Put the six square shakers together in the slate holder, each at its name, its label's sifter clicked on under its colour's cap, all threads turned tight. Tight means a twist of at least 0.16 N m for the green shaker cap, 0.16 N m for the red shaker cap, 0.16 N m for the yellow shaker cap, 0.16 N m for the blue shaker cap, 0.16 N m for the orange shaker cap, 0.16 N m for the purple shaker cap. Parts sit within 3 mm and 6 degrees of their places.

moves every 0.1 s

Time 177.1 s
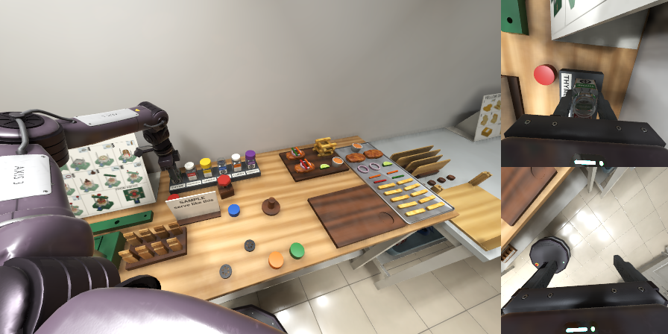C544 R646585259500600500594500466110e609501194 L416634378500600500472500596043e401540309 E520544

hold
hold
L499495498
L499486498
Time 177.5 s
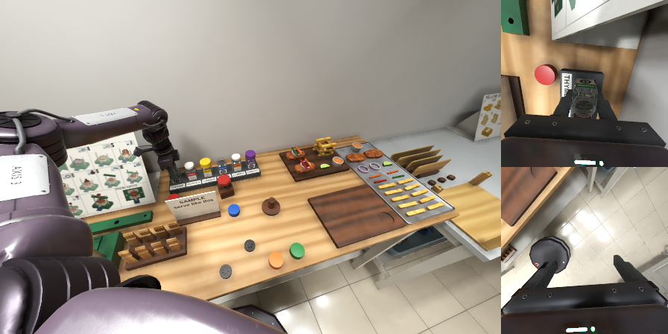C544 R646585259500600500594500466110e610501194 L416632377500600500472500596043e401539308 E520544

L499482499
L499485498
L499491498
hold
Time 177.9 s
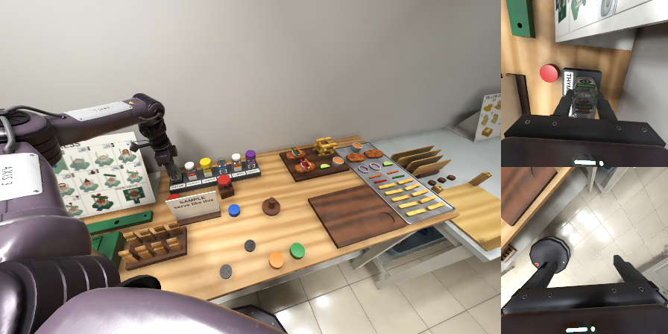C544 R646585259500600500594500466110e610501194 L416627377500600500472500596043e400538307 E520544

hold
hold
hold
hold
L500501499
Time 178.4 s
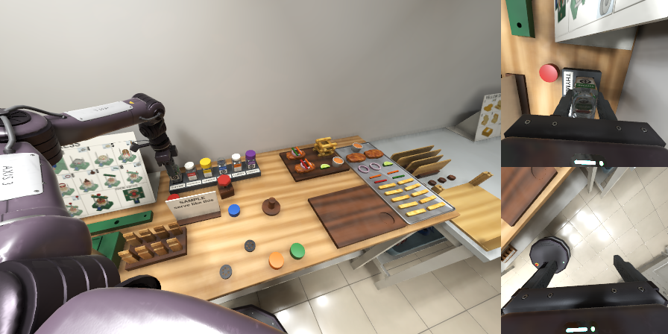C544 R646585259500600500594500466110e610501194 L416627377500600500472500596043e400538307 E520544

L500504499
L500508499
L500511499
L499511498
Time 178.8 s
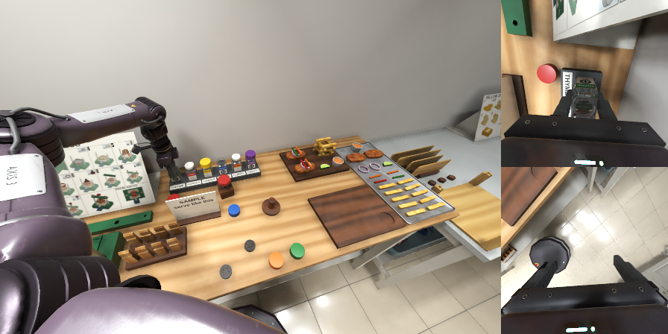C544 R646585259500600500594500466110e609501194 L416631377500600500472500596043e400539308 E520544

L499509499
L500507499
L500505499
L499504498500501500500
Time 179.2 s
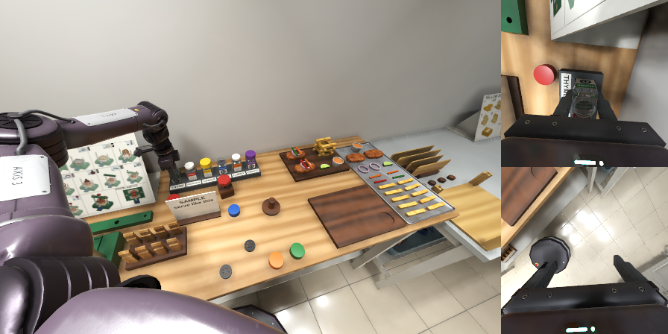C544 R646585259500600500594500466110e609501194 L416634378500600500472500596043e401540309 E520544

hold
hold
hold
L499495498
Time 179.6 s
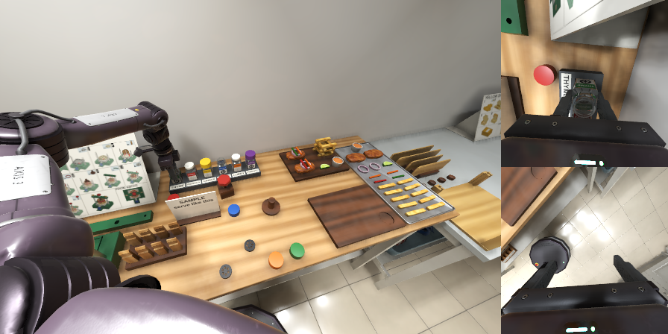C544 R646585259500600500594500466110e609501194 L416633377500600500473500596043e401540309 E520544

L499486498
L499482499
L499485498
L500491498
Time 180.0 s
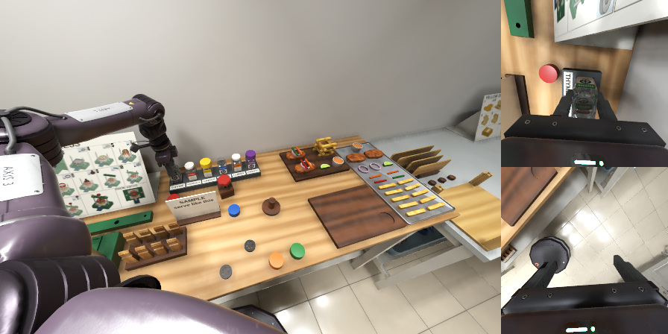C544 R646585259500600500594500466110e610501194 L416627377500600500473500596043e400538307 E520544

hold
hold
hold
hold
hold
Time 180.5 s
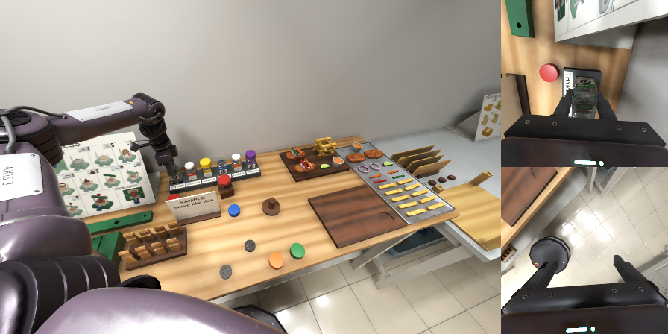C544 R646585259500600500594500466110e610501194 L416627377500600500473500596043e400538307 E520544

L499501499
L499504499
L500508499
L500510499
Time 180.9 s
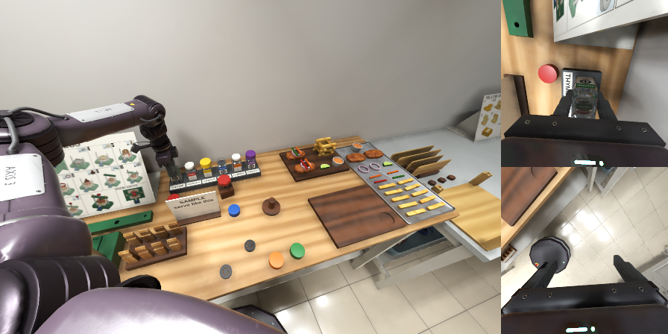C544 R646585259500600500594500466110e610501194 L416629377500600500473500596043e400539308 E520544

L499511499
L499510499
L500507498
L500505498
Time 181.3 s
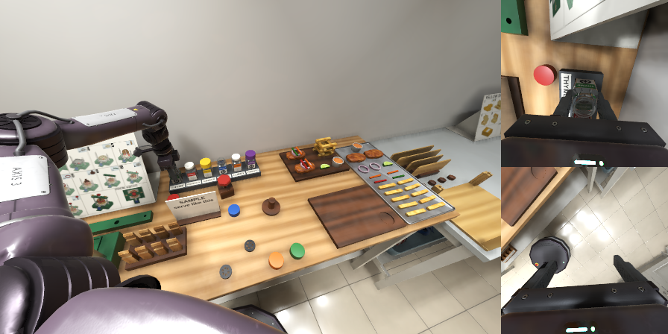C544 R646585259500600500594500466110e609501194 L416633377500600500473500596043e400540308 E520544

hold
L499504499
hold
hold
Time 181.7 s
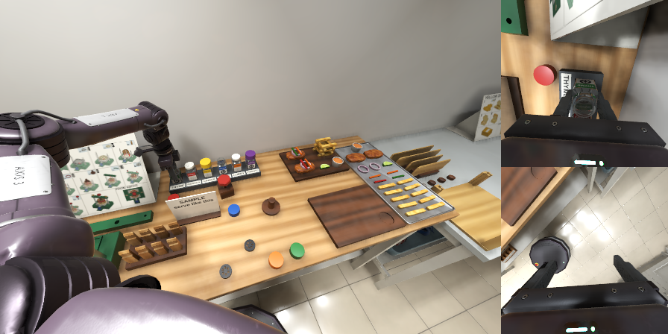C544 R646585259500600500594500466110e609501194 L416634378500600500473500596043e401540309 E520544

L499494498
L499486498
L499482499
L499485499
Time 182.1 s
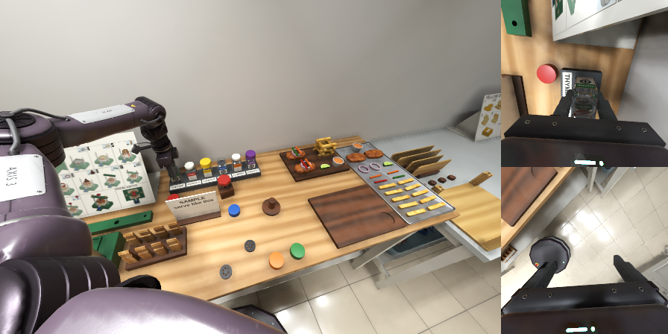C544 R646585259500600500594500466110e610501194 L416629377501600500473500596043e400539307 E520544

L500491498
hold
hold
hold
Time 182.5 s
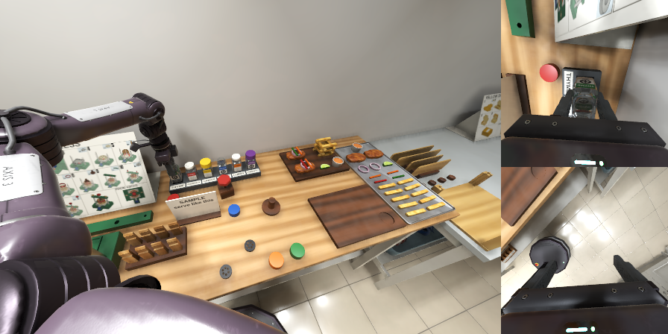C544 R646585259500600500594500466110e610501194 L416627377500600500473500596043e400538307 E520544

hold
L500502499
L501505500
L501508500
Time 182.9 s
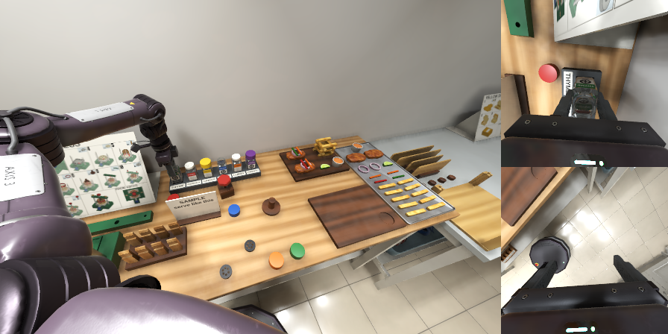C544 R646585259500600500594500466110e610501194 L416628377500600500473500596043e400539308 E520544

L501509499
L500508499
L500506499
L500505499
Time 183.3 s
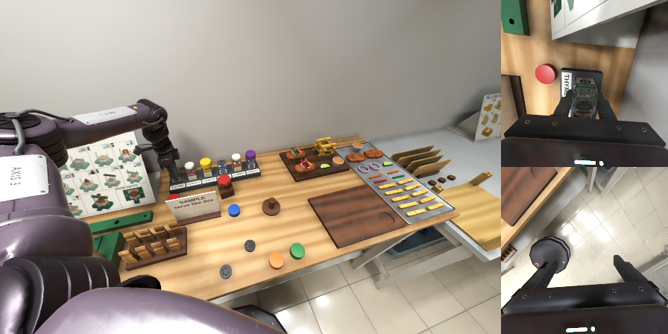C544 R646585259500600500594500466110e610501194 L416632377500600500473500596043e401540308 E520544

L500504499
hold
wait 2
L500499499500500500519
hold
